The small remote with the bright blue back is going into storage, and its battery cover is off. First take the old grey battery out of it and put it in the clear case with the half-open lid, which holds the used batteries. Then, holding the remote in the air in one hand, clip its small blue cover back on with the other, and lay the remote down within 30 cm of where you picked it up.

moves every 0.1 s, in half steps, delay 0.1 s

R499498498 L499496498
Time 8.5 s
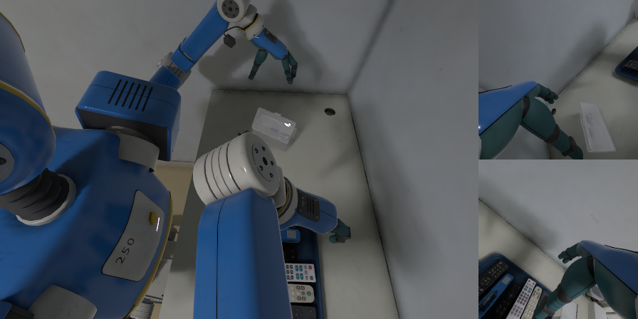C557 R519601279500600500599500484096t515488623i521606624m504606625e489555199 L517610394500600500401500517096t515512623i521394624m504394625e437618416

B496502504
B486506516
R494496500 B471512531
B458518545
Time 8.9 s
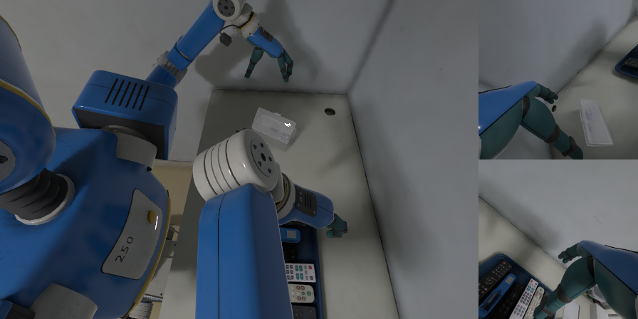C557 R518602283499600500599501486096t515488623i521606624m504606625e488555202 L512610398499600501401499514096t515512623i521394624m504394625e432618417

L485498511 B449522555
B444523560
B443522560
R499498496 B449519555
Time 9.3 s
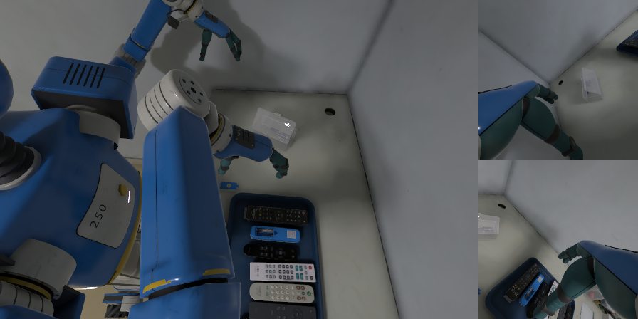C557 R495601313500600499600500502096t515488623i521606624m504606625e481555225 L472610426500600500400500498096t515512623i521394624m504394625e395618430

B458516546
B472511531
B486506515
hold
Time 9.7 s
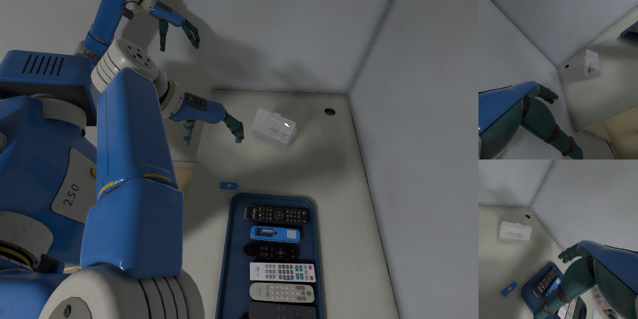C557 R476601331501600499599500513096t515488623i521606624m504606625e472555244 L440610440501600499401501487096t515512623i521394624m504394625e360618436

hold
hold
hold
hold
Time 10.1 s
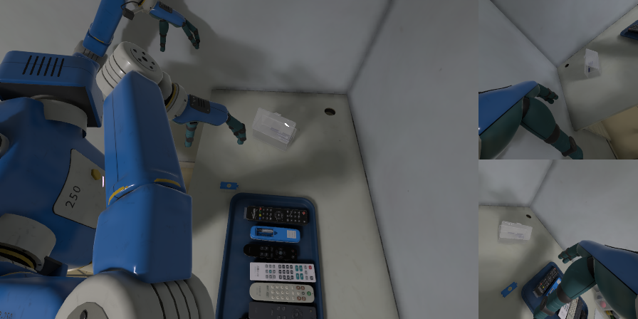C557 R478602330500600500599500513096t515488623i521606624m504606625e472555244 L442610439500600500401500487096t515512623i521394624m504394625e358618436

hold
hold
hold
hold
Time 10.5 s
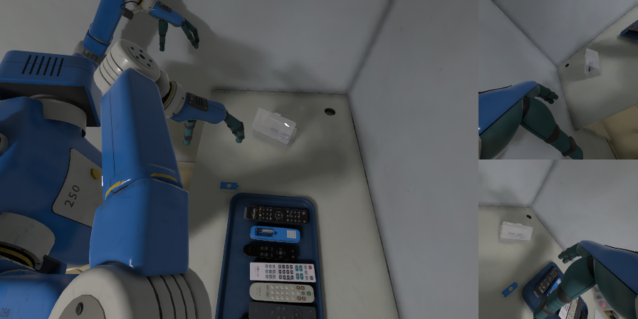C557 R477601331500600500599500513096t515488623i521606624m504606625e472555245 L441610440500600500401500487096t515512623i521394624m504394625e358618436

hold
hold
hold
R496500499501500502500
R492506500504502507500
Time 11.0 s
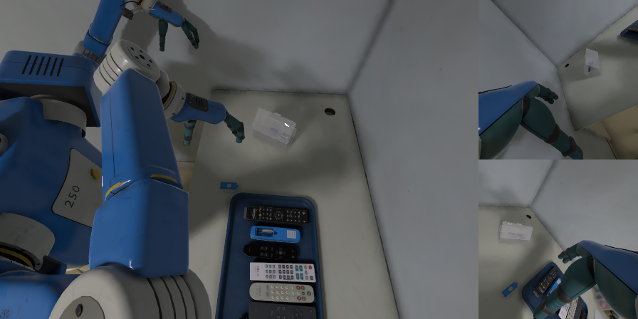C557 R477601331500600500599500513096t515488623i521606624m504606625e472555245 L441610440500600500401500487096t515512623i521394624m504394625e358618436

R487512503507504514500e502506499
R482516506511508523500e503508497
R477520509515510531500e504510493
R472522512517514537500e506516491
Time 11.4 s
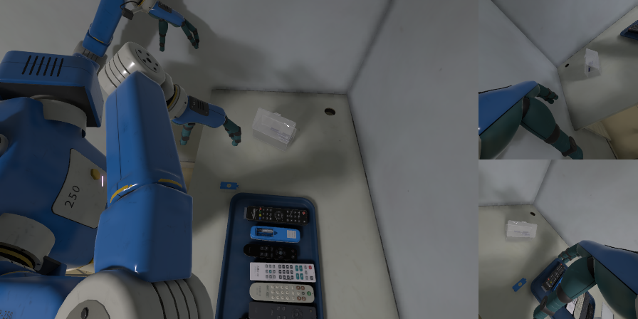C557 R474604332489599505599511510096t515488623i521606624m504606625e472556245 L441610440500600500401500487096t515512623i521394624m504394625e358618436

R466524514520518542500e507520489
R460520519522522551500e509526488
R455516524527528558500e508526485
R451508529529532565500e508528484
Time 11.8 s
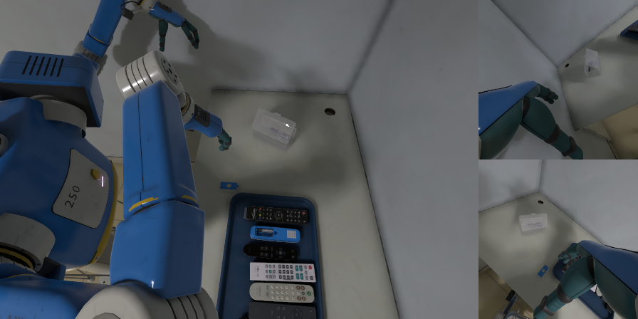C557 R467608336462590521592539502096t515488623i521606624m504606625e473560242 L441610440500600500401500487096t515512623i521394624m504394625e358618436

R453500531530538571500e509532482
R458484537531544580500e509536482
R467470539530552586500e508538477
R479458542528558594500e506540475
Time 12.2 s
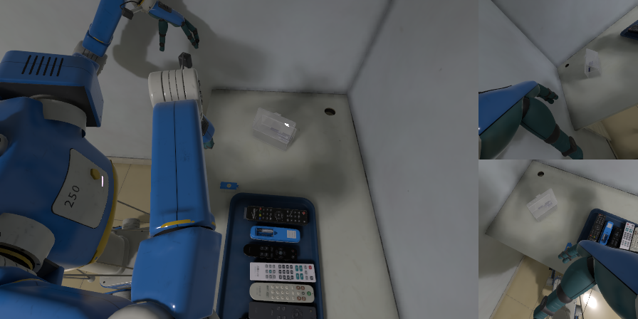C557 R457607344435557550562578492096t515488623i521606624m504606625e475565239 L441610440500600500401500487096t515512623i521394624m504394625e358618436

R499446543527564599500e505540472
R522436545525570607500e505546472
R552428540523574613500e503546472
R582430533520576618500e501550469
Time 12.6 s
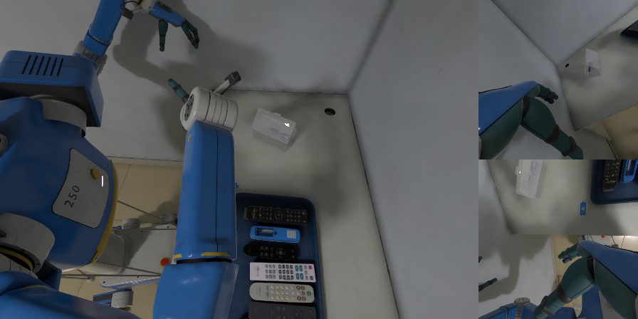C557 R459595354444503583497600494096t515488623i521606624m504606625e476573234 L441610440500600500401500487096t515512623i521394624m504394625e358618436

R613438520518578624500e498546467
R639454504515580628500e496548466
R666476488513582635500e494548466
R681504467512580639500e492552465
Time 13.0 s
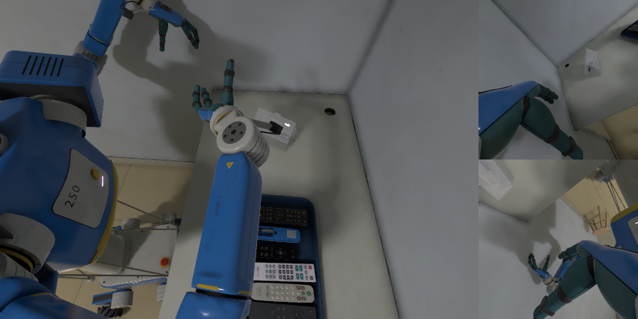C557 R484583359506471596429566524096t515488623i521606624m504606625e476581228 L441610440500600500401500487096t515512623i521394624m504394625e358618436

R693534447514580642500e491550469
R692568426515578644500e490552467
R678600408516576642500e487548468
R662624390516578640500
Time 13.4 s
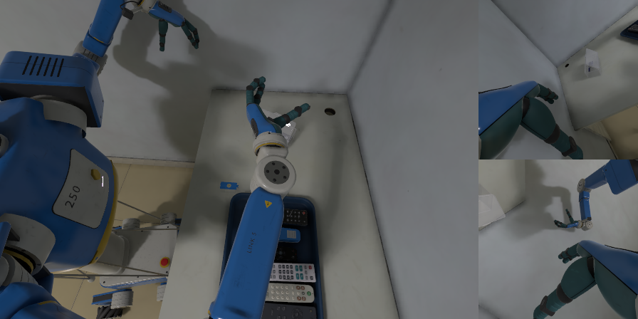C557 R522592348568502573428487568096t515488623i521606624m504606625e474590222 L441610440500600500401500487096t515512623i521394624m504394625e358618436

R641628381516578626500
R621608380508576601500e490534483
R601584383493570577500e496518493
R575566391480558563500e498514500
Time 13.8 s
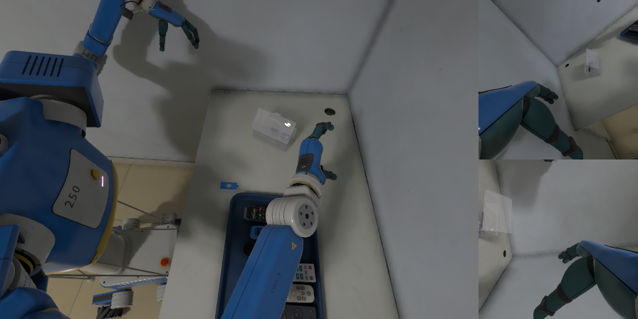C557 R549617325574556537497448585096t515488623i521606624m504606625e472597217 L441610439500600500401500487096t515512623i521394624m504394625e358618436

R542560399475544560500e503510505
R510558410474530562500e503508505
R482556423476518562500e503506505
R460546436480506563500e500506502
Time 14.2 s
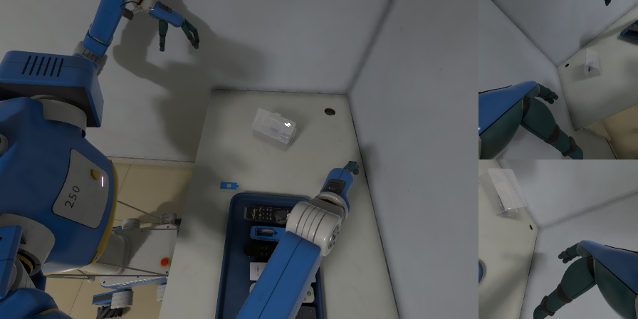C557 R556631306550586509538469587096t515488623i521606624m504606625e471599216 L441610440500600500401500487096t515512623i521394624m504394625e358618436

R443534449484496562500e500506502
R431522456489488559500e501504502
R426510465492482556500
R425498471498478551500
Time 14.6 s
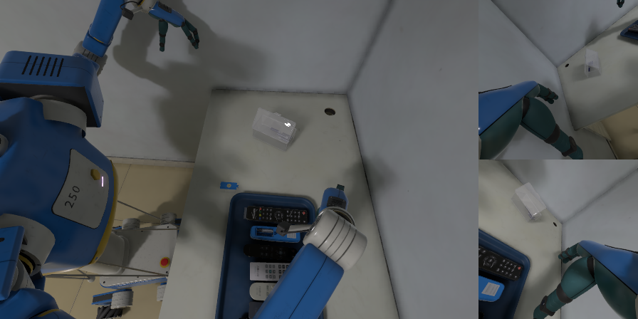C557 R544638296513599500542494590096t515488623i521606624m504606625e471601216 L441610440500600500401500487096t515512623i521394624m504394625e358618436

R427490478501476546500
R433482481504474540500
R438476482506474534500
R447474482509476529500
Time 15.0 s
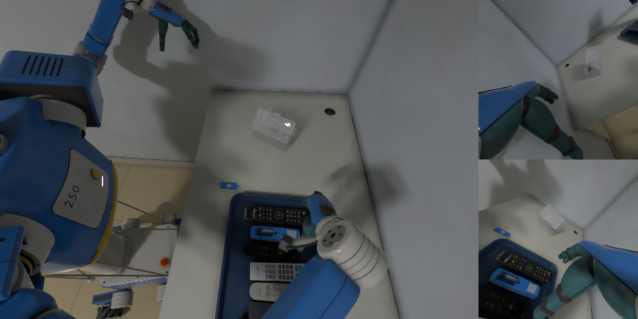C557 R529636292484599501527504596096t515488623i521606624m504606625e471601216 L441610440500600500401500487096t515512623i521394624m504394625e358618436

R454476484509478523500
R464478487508482518500
R471480491507484514500
R479484493503490511500
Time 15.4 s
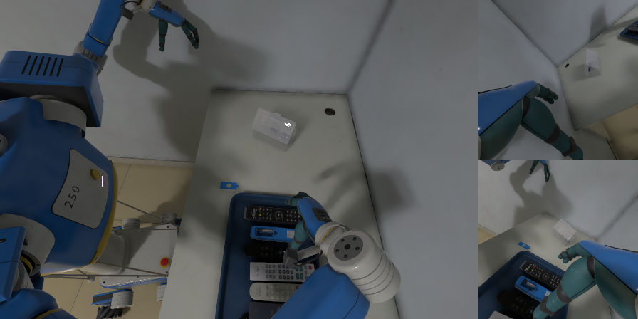C557 R521632289470595503513501599096t515488623i521606624m504606625e471601215 L441610439500600500401500487096t515512623i521394624m504394625e358618436

R487490495502494507500
hold
hold
hold
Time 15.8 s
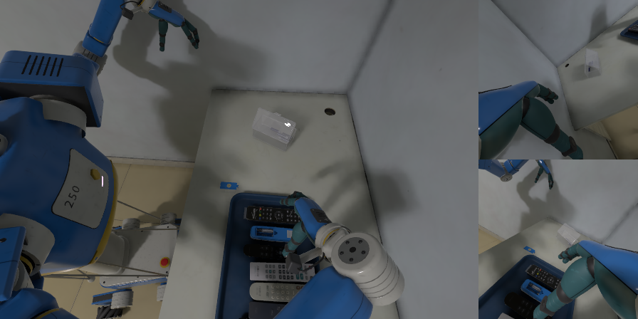C557 R519631289466594503510500600096t515488623i521606624m504606625e471602216 L441610440500600500401500487096t515512623i521394624m504394625e358618436

hold
hold
R499496498
R497496495
hold
R497496497
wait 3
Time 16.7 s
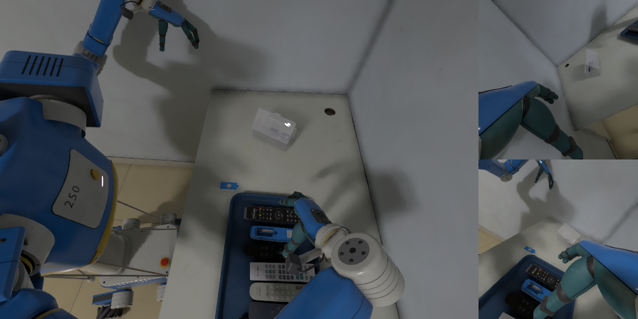C557 R518630289466594503510500600096t515488623i521606624m504606625e471602216 L441610440500600500401500487096t515512623i521394624m504394625e358618436

R499498498 L501498496
L508502494498498500500
L517508490496498499500e514510501
L528514486492496498500e524518502
L538520481490494498500e535526501
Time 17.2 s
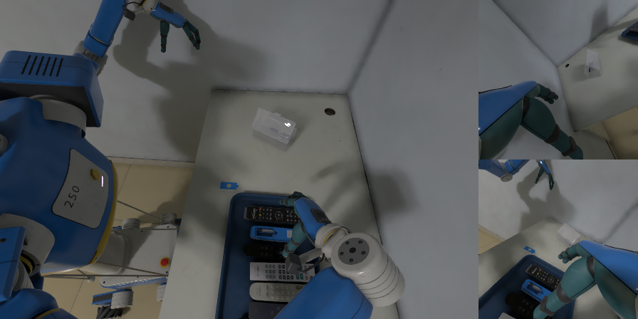C557 R518630288466594503510500600096t515488623i521606624m504606625e471602216 L443611439500600499401500486096t515512623i521394624m504394625e359618436

L550524473489492495500e539526500
L561528464487494495500e546526499
L571530454485494494500e554526499
L580530446485494494500e565528498
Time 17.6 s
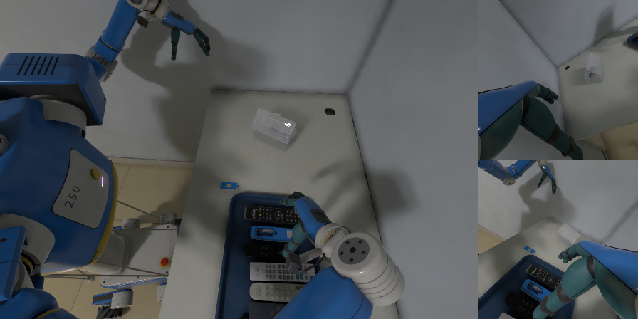C557 R518630289466594503510500600096t515488623i521606624m504606625e471602216 L452616434502600491402501482096t515512623i521394624m504394625e366623437

L589528432485494494500e573528496
L595526419485496494500e581528491
L598522405485496492500e587524489
L600518391485498492500e595520485
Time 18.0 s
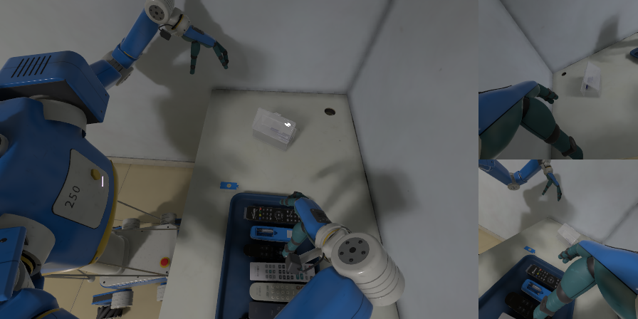C557 R518630289466594503510500600096t515488623i521606624m504606625e471602216 L469622422506598481402501478096t515512623i521394624m504394625e379628436

L599512378486500490500
L596504365488502491500
L588498355490504489500e605500475
L580492347493506488500e606490471
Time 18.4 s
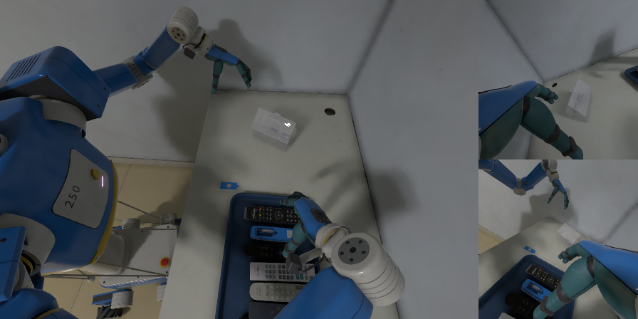C557 R519630289466594503510500600096t515488623i521606624m504606625e471601216 L488625400510596473403504477096t515512623i521394624m504394625e398630433

L569488342493508486500e601484468
L556486341495510486500e598476465
L544486342497510487500e594470464
L533486345500510485500e590464461
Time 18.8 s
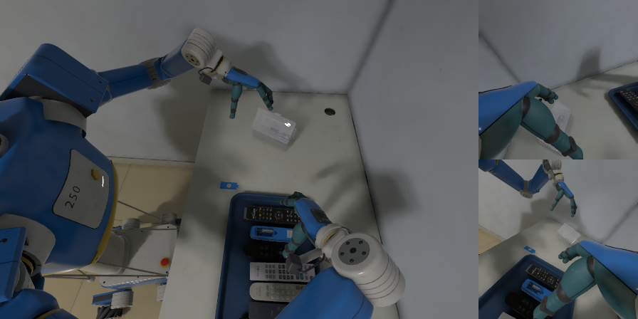C557 R519630288466594503510500600096t515488623i521606624m504606625e471602216 L503624371515594468402510482096t515512623i521394624m504394625e418627427

L522486355500510485500e580464462
L511488365500512485500e574456459
L502492379501512488500e563458464
L496494394501512488500e554460466
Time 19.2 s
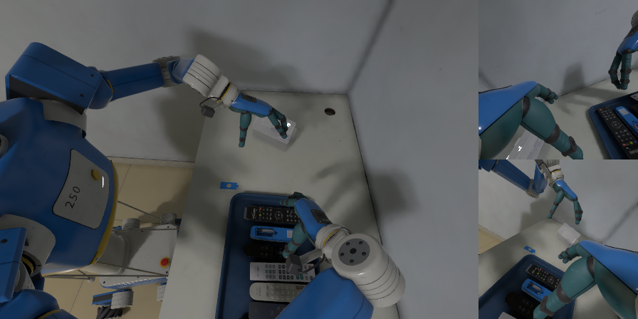C557 R519631288466594503510500600096t515488623i521606624m504606625e471602216 L508622343521592468402518488096t515512623i521394624m504394625e434620420

L492496407503510488500e548462467
L491498421502510490500e538466472
L489500435502508490500e531468475
L490500450502506492500e523476483
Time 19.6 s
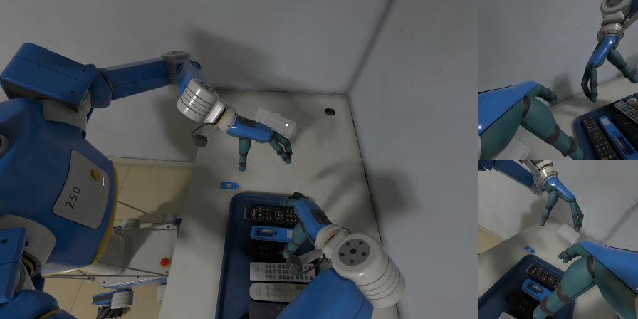C557 R519630288466594503510500600096t515488623i521606624m504606625e471602215 L508622324526591468403525495096t515512623i521394624m504394625e443612413

L490500465501506494500e516482485
L493500478e511486490
L496498491
hold
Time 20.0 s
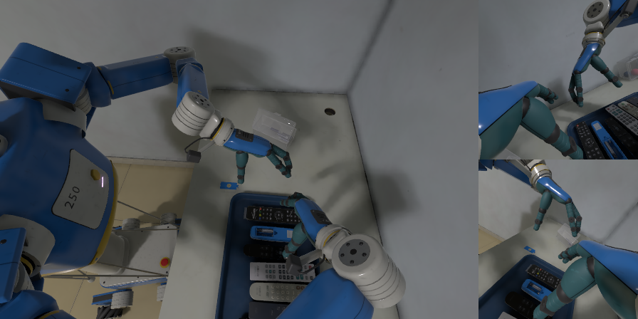C557 R519630288466594503510500600096t515488623i521606624m504606625e471601215 L507622317528591468404529500096t515512623i521394624m504394625e447608410

L498496501
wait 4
L498496501
L496494501
hold
hold
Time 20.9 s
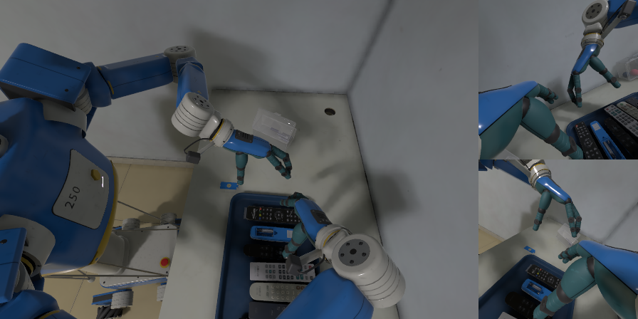C557 R519631288466594503510500600096t515488623i521606624m504606625e471602215 L507622316528591468404529500096t515512623i521394624m504394625e447607410

L498498501
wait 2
Li499500500m500508500
Li497500500m500530494
Li495500500m501553474
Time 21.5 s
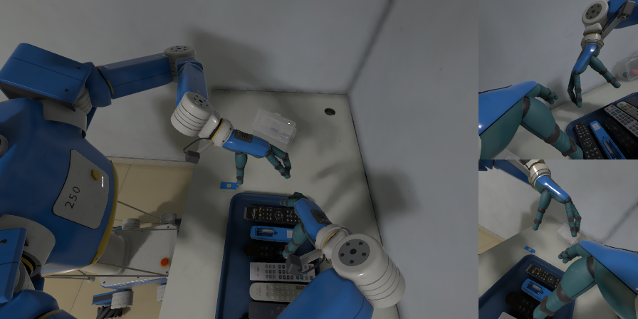C557 R519631288466594503510500600096t515488623i521606624m504606625e471602215 L506622316528591468404529500096t515512623i521394624m504398625e447607410

Li495500500m502552453
Lm502532456
Lm501511474
Lm501502491
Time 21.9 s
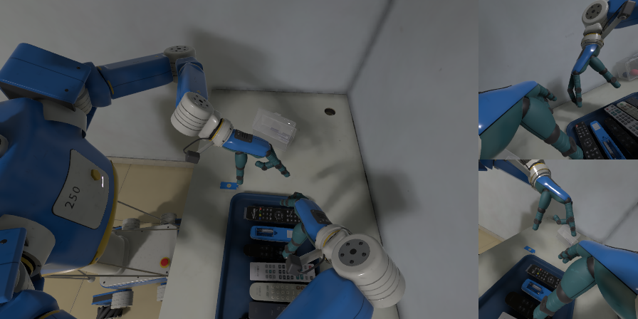C557 R519631288466594503510500600096t515488623i521606624m504606625e471602215 L506622316528591468404529500072t515512623i516395624m506456579e447607410

hold
Lm500500499
R499508504t500510501i500490501m500489500 L496506493t500490502i500516502
R499532514t500512501i500488501m500488500 L491522479t500488502i500517502
R500564523t500513501i500486501m500488500 L485546459t500488501i500515501
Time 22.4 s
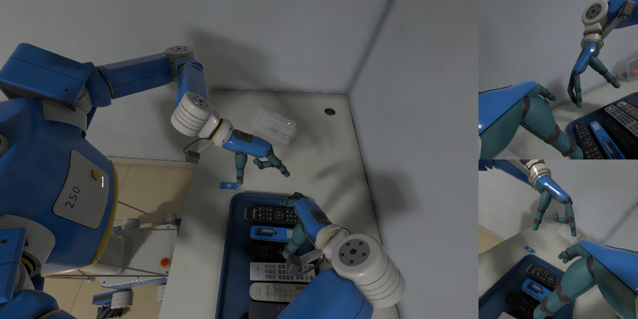C557 R519631288466594503510500600096t515490624i521603625m504604625e471602216 L506622316528590468404529500068t515511624i515398625m506456575e447608410

R500590531t500512500i500489500m500488500 L481566444t500490500i500510500
R502602532t500512500i500488500m500488500 L479578435t500491500i500511500
R499608527t500512500i500490500m500488500e500548525 L479586435500500498500t500490500i500511500e513554448
R500596516t500512500i500489500m500488500e499540520 L488588448t500490500i500511500e504550458
